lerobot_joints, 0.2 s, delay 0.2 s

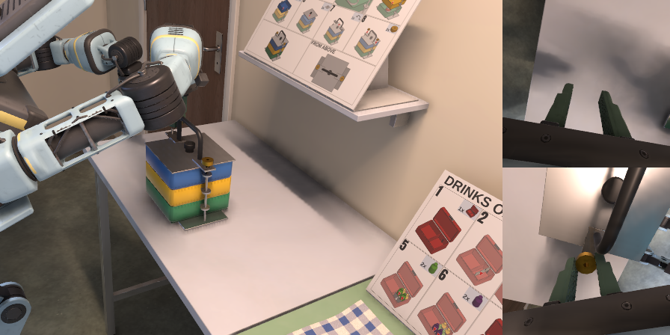R joints 146 12 -97 74 112 -94 123, 557 -37 199, 1 0 -100, -88 -48 -1, 25. L joints 122 42 -78 104 -98 96 63, 553 203 107, 20 1 -98, 3 -100 0, 36. Torso joints 317. Base. Camera 46 -1097 711, 51 72 -48, 84 -54 9
{"right_j1.pos": 145.8, "right_j2.pos": 12.1, "right_j3.pos": -97.3, "right_j4.pos": 74.3, "right_j5.pos": 111.9, "right_j6.pos": -93.6, "right_j7.pos": 122.7, "right_grip.pos": 23, "left_j1.pos": 121.9, "left_j2.pos": 42.2, "left_j3.pos": -78.1, "left_j4.pos": 104.3, "left_j5.pos": -98.2, "left_j6.pos": 96.1, "left_j7.pos": 62.6, "left_grip.pos": 33, "t1.pos": 316.7, "forward.pos": 0.0, "left.pos": 0.0, "turn_left.pos": 0.0}

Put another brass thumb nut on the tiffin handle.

{"right_j1.pos": 145.5, "right_j2.pos": 11.6, "right_j3.pos": -97.2, "right_j4.pos": 75.3, "right_j5.pos": 111.8, "right_j6.pos": -93.1, "right_j7.pos": 124.1, "right_grip.pos": 0, "left_j1.pos": 121.9, "left_j2.pos": 42.2, "left_j3.pos": -78.1, "left_j4.pos": 104.3, "left_j5.pos": -98.2, "left_j6.pos": 96.1, "left_j7.pos": 62.5, "left_grip.pos": 33, "t1.pos": 316.7, "forward.pos": 0.0, "left.pos": 0.0, "turn_left.pos": 0.0}
